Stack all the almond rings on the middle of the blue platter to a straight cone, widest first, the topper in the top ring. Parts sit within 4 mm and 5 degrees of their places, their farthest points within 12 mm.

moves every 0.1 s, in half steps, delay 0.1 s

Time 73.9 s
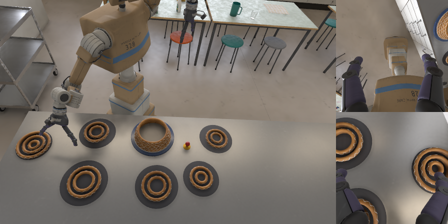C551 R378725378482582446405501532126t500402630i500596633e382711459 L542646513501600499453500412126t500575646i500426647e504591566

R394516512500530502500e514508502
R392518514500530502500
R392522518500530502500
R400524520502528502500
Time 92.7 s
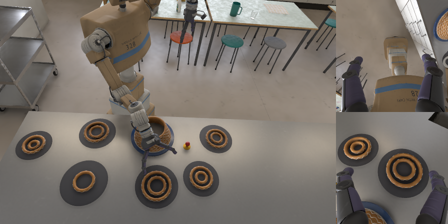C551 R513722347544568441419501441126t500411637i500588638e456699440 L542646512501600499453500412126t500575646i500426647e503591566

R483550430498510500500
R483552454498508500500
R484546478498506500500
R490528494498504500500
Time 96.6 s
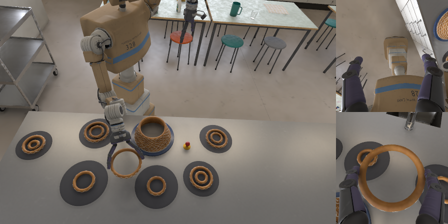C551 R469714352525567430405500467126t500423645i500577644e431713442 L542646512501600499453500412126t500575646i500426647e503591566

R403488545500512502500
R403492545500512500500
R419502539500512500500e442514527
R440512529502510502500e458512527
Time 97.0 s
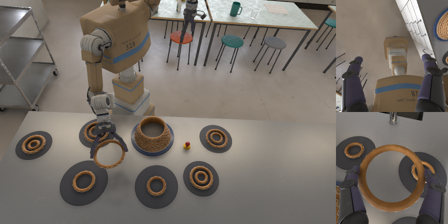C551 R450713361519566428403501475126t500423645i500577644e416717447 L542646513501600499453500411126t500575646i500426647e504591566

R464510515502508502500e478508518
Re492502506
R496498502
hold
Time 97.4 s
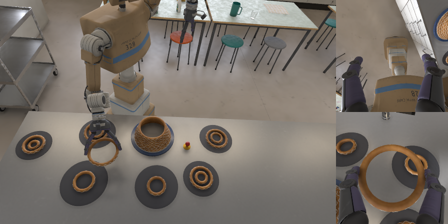C551 R445715363516567428402500478126t500423645i500577644e413718450 L542646512501600499453500412126t500575646i500426647e504591566

hold
B502504500
R500496504 B506513500
B511524499
B516535499
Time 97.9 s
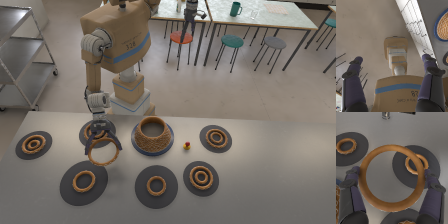C551 R448716365516567428402501478126t500423645i500577644e416717453 L545645514501600500453500412126t500575646i500426647e509591570

B521544499
B525551499
B527557498
B528559498
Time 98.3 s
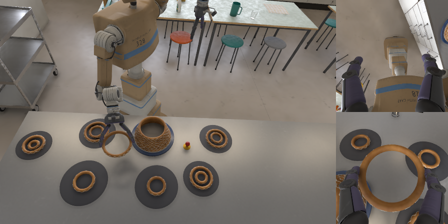C551 R465715378516567428402500479126t500423645i500577644e434718467 L563646528501600499453500412126t500575646i500426647e527591583

B528560499
B528558499
B526555499
B523549499
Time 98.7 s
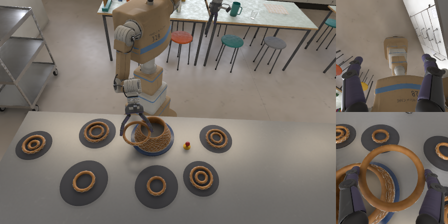C551 R487715395515567427402500479126t500423645i500577644e457718484 L585646544501600499453499412126t500575646i500426647e549591599

B520543499
B516533499
B510522499
B505511499
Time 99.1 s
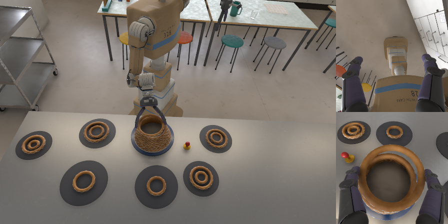C551 R501715406515567427402500480126t500423645i500577644e470718494 L600646555501600499452499412126t500575646i500426647e562591608

hold
hold
hold
hold
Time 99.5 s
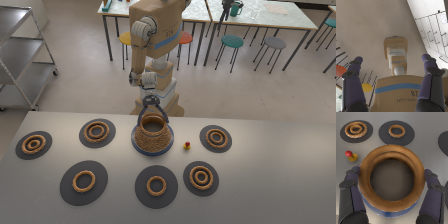C551 R501715406515567428402500480126t500423645i500577644e470718494 L600645555501600499452500412126t500575646i500426647e563591609

hold
hold
hold
hold
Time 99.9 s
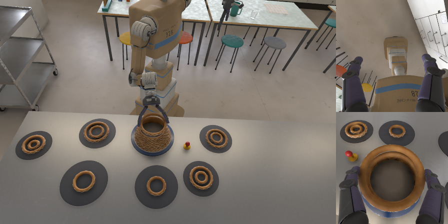C551 R502715406515567427402500480126t500423645i500577644e470718494 L601646555501600499452500412126t500575646i500426647e563591609

hold
hold
R500510502502500500500
R498524500
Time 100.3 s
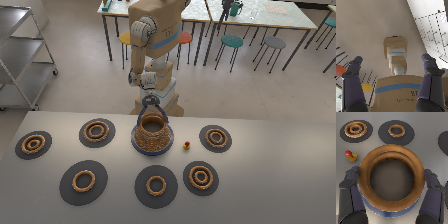C551 R502716406515567427402500480126t500423645i500577644e471718494 L601646555501600499452500412126t500575646i500426647e563591609

R498524500
R498516502500500502500t500510504i500486505
R500506502t500503501i500495502
Rt500499499i500501499
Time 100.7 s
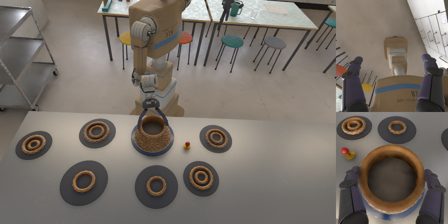C551 R502721406515568428402500480126t500423645i500578644e474719497 L601646555501600499452500412126t500575646i500426647e563591609

Rt500497498i500503498
Rt500495497i500505497
R498496504t500490493i500509494
Rt500492495i500507495
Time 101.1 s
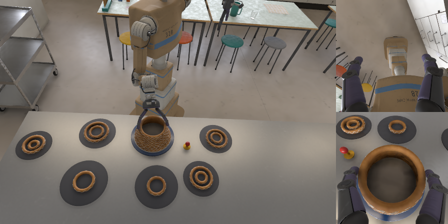C551 R502721406515568428402500480126t500419642i500582642e474719497 L601646555501600499452500412126t500575646i500426647e563591609

Rt500496497i500503498
hold
hold
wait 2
R498474502t500499500
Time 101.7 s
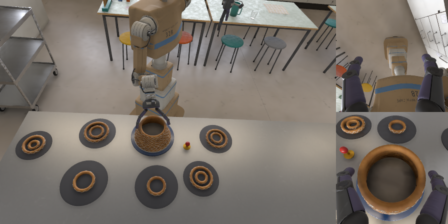C551 R502721406515568428402500480126t500413638i500586639e474719498 L601646555501600499452500412126t500575646i500426647e563591609

R490452500500502500500t500503502i500494503
R456448493500510500500t500499500i500500501
R424458489500518498500t500505503i500493504
R402474487500524498500t500502502i500500501
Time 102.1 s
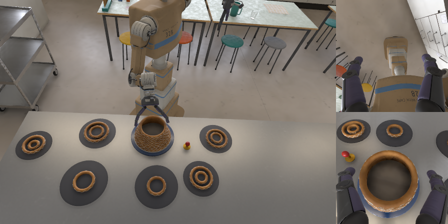C551 R495713404511568428401500485126t500414639i500584640e467716491 L601646555501600499452500412126t500575646i500426647e563591609

R396490488500526500500t500505503i500495503
R390502492498526502500t500499500i500502500
R392508498498526502500t500499500
R388512502500528500500t500499499i500502499
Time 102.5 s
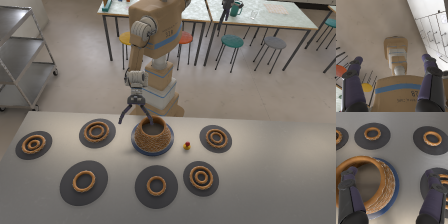C551 R473712402498568426400500502126t500417641i500582642e463716492 L601646555501600499452500412126t500575646i500426647e563591609

R392516504500526500500
R394520508498526502500
R394526514498526502500
R394528516500526502500
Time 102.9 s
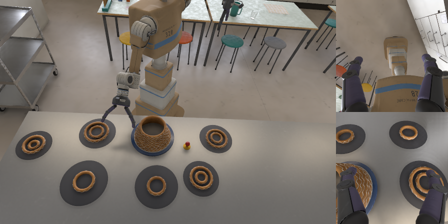C551 R450716403485567428402500521126t500416640i500583641e465718496 L601646555501600499452500412126t500575646i500426647e563591609

R396534520500526502500
R402542522498524502500
R412550527498522502500
R434554523500518502500
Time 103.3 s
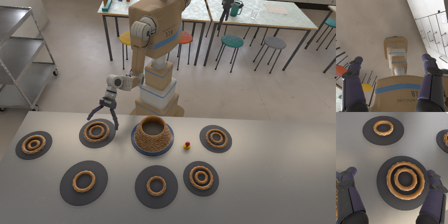C551 R429725407473567431407501537126t500416640i500583641e476718495 L601646555501600499452500412126t500575646i500426647e563591609

R458550517500512502500
R480532510
hold
hold
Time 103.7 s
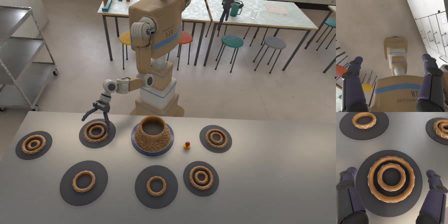C551 R421733409468567433410500543126t500416640i500583641e483717493 L601646555501600499452500412126t500575646i500426647e563591609

hold
R500514502
R500530502
R502534504
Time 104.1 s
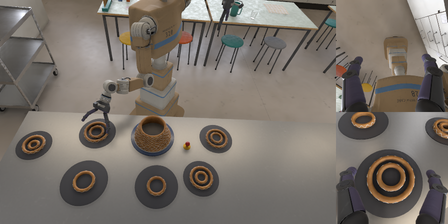C551 R421736409468567433410500543126t500416640i500583641e486717493 L601646555501600499452500412126t500575646i500426647e563591609

R500532504
R498528504e508500502
R498526504t500506504i500493504e504500504
R500514504t500512506i500487505e502500502
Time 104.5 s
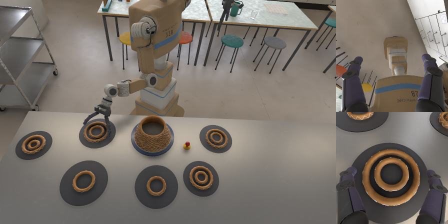C551 R421743409468567433410500543126t500416640i500583641e489716493 L601646555501600499452500412126t500575646i500426647e563591609

R500504502t500512505e502498498
Rt500509503i500491503
Rt500498499i500493503
Rt500501501i500484505
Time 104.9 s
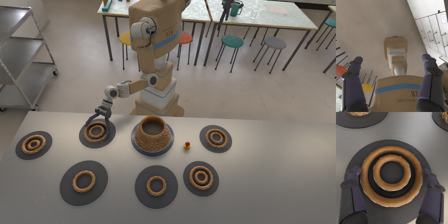C551 R421744409468567433410500543126t500425645i500575645e490716493 L601646555501600499452500412126t500575646i500426647e563591609

Rt500507502i500476506
Rt500512504i500477505
Rt500518506i500476503
R500496502t500519507
R500480502500500498500
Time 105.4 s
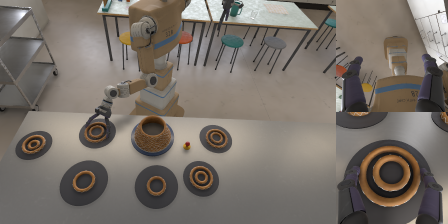C551 R421744409467567433410500543126t500424644i500569647e489716493 L601646555501600499452500412126t500575646i500426647e563591609

R500458502t500517506
R506438502500494500500
R518426504500486500500
R540422503500482500500
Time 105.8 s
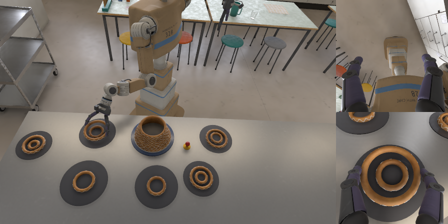C551 R422735409470567432409500541126t500425646i500569646e485717493 L601646555501600499452500412126t500575646i500426647e563591609

R560422501500480500500
R578432499500478500500
R588444499500476500500
R594454499500476498500
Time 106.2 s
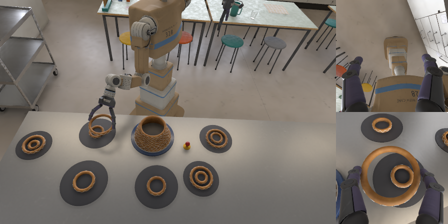C551 R436721409479567429404499527126t500425646i500569646e473720499 L601646555501600499452500412126t500575646i500426647e563591609

R596458499500478498500
R600464498500478498500
R600468498500476500500
R602472500498476500500
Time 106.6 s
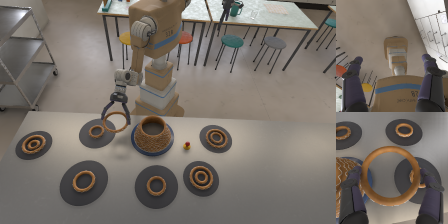C551 R457714408491567427401500512126t500425646i500569646e466719499 L601646555501600499452500412126t500575646i500426647e563591609

R600474500498476498500
R602478498500476498500
R604482498500478498500
R602488500500478498500
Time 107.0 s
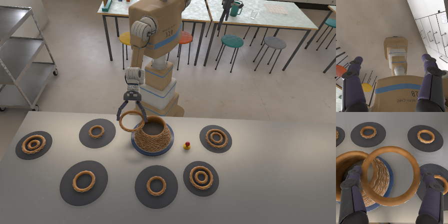C551 R479710407503567426400500496126t500425646i500569646e466718495 L601646555501600499452500412126t500575646i500426647e563591609

R598492500500478498500
R580504499498480498500
R558512501498484500500
R532508502
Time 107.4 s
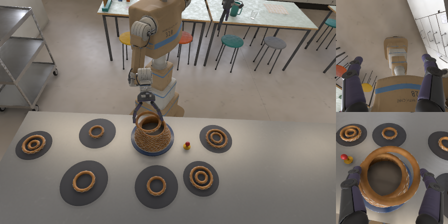C551 R498710407514567427402500481126t500425646i500569646e472718494 L601646555501600499452500412126t500575646i500426647e563591609

hold
hold
hold
R498512504
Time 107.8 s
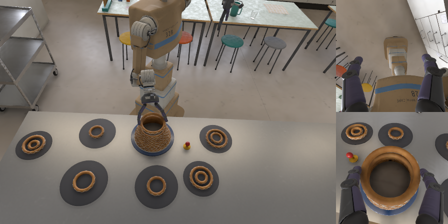C551 R500711406515567427402500479126t500425646i500569646e473718494 L601646555501600499452500412126t500575646i500426647e563591609

R500528504
R500526502
R498516502498500500500t500512503i500482503
R498506504t500504501i500494501
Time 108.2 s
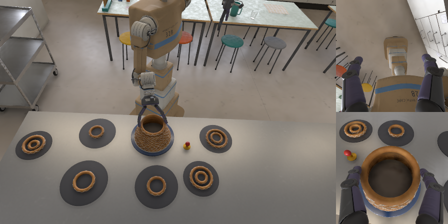C551 R500716406515567427402500479126t500425646i500569646e475720498 L601646555501600499452500412126t500575646i500426647e563591609

R498500504t500499500i500501500
Rt500497499i500503500
Rt500496498i500505501
R500498502t500487492i500515494
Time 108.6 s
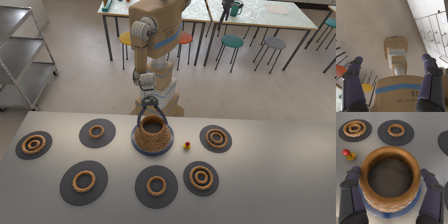C551 R500717407515566427402500479126t500422645i500572646e476720499 L601646555501600499452500412126t500575646i500426647e563591609

Rt500490493i500513494
Rt500496497i500508495
hold
hold
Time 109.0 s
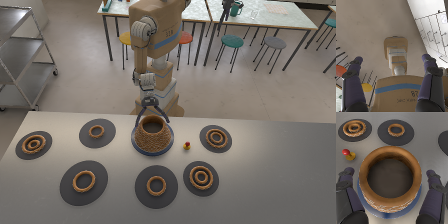C551 R500717406515567427402500479126t500413639i500584641e475720499 L601646555501600499452500412126t500575646i500426647e563591609

hold
hold
Rt500501500
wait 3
R502474504500498500500t500504503i500494504
R510452502500496500500
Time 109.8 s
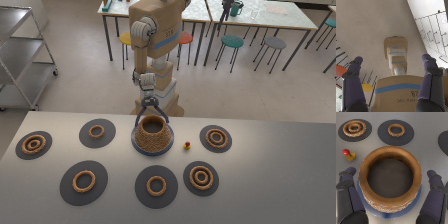C551 R500717407515567427402500479126t500416640i500584640e475719498 L601646555501600499452500412126t500575646i500426647e563591609

R542450503500492500500i500495503
R578462503500486500500t500501500i500496501
R600478504500482498500t500505502i500490504
R608490504500480498500t500501500i500496502
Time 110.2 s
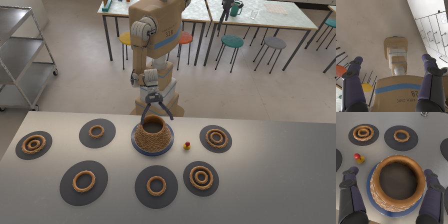C551 R512708406520567428404499472126t500419642i500578644e476716489 L601646555501600499452500412126t500575646i500426647e563591609

R612500504500480498500t500505502i500490504
R612506504500480500500t500499500i500505498
R608510504500480498500
R608512504500480498500
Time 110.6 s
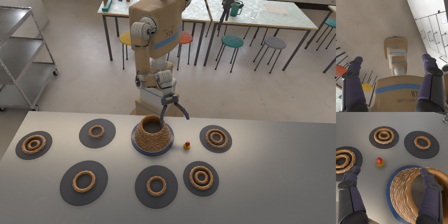C551 R535710406530567432409499460126t500423644i500573646e486713486 L601646555501600499452500412126t500575646i500426647e563591609

R612516506500480498500
R610520506500482498500
R608524506500480498500
R606526504498480500500e560480509
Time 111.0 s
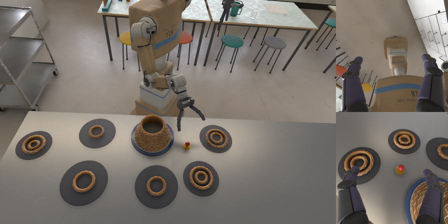C551 R559714406539567437415500448126t500421643i500578644e500710487 L601646555501600499452500412126t500575646i500426647e563591609

R604530504498480500500e556476505
R604536504500480498500e558472505
R600544506500480498500
R594550505500482498500
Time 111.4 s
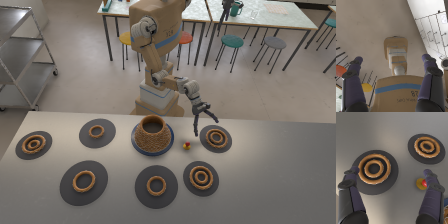C551 R581722406547568443423500436126t500421643i500578644e511704488 L601646555501600499452500412126t500575646i500426647e562591609

R570552505500484498500
R540548507500488498500
R520530506498492498500
hold
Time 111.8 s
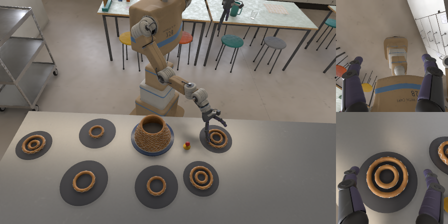C551 R594733407552568448429500429126t500421643i500578644e516700487 L601646555501600499452500412126t500575646i500426647e562591609

hold
hold
R502514506
R504530510
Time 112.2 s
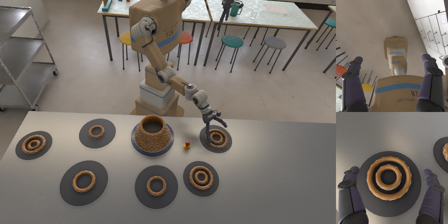C551 R594733407553567448430500429126t500421643i500578644e516700487 L601646555501600499452500412126t500575646i500426647e562591609

R504536508
R500532506
R498528504
R498524506t500507503i500494503
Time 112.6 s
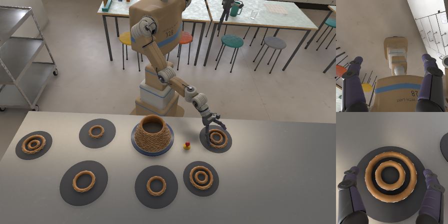C551 R595742408553567448430500429126t500421643i500578644e516701488 L601646555501600499452500412126t500575646i500426647e562591609

R498512504t500514503i500488503
Ri500488502
R498498502t500507501i500494501
Rt500499502i500492503
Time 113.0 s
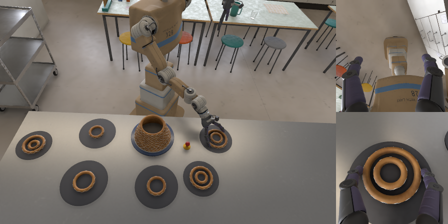C551 R595745408553567448430500429125t500430645i500572646e516701488 L601646555501600499452500412126t500575646i500426647e562591609

Rt500504504i500483505
Rt500511504i500474505
Rt500514504i500477504
Rt500515504i500479503
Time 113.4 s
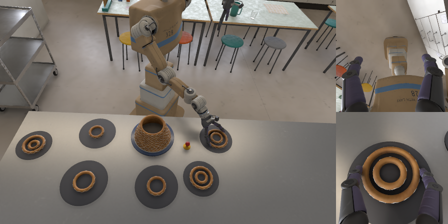C551 R595745408553567448430500429122t500429647i500567647e516701488 L601646555501600499452500412126t500575646i500426647e562591609

R500494504t500515504
R500478504
R498456504
R488434502500506500500
R474422504500510500500
